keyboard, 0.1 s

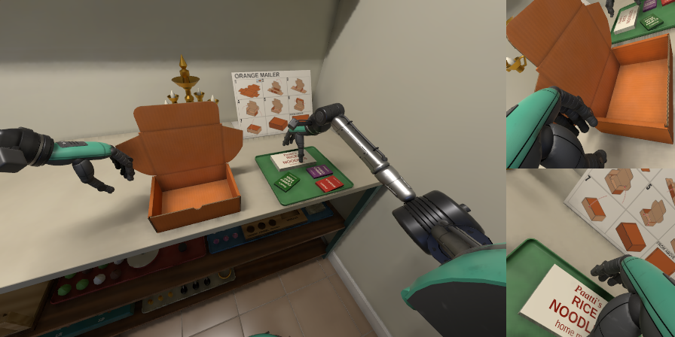R 175 397 572, 1 100 0, -36 0 93, 96, tips 15 -12 123, 21 106 124, 4 107 125, -13 107 121, -28 105 102. L -315 326 307, 15 99 4, -54 11 -83, 31, tips 15 -24 124, 21 -70 125, 4 -70 125, -12 -71 122, -28 -73 109. Base. Head -19 33. Camera 1287, 3 66 75, 100 -5 0

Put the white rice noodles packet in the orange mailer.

R> f1 L> x1
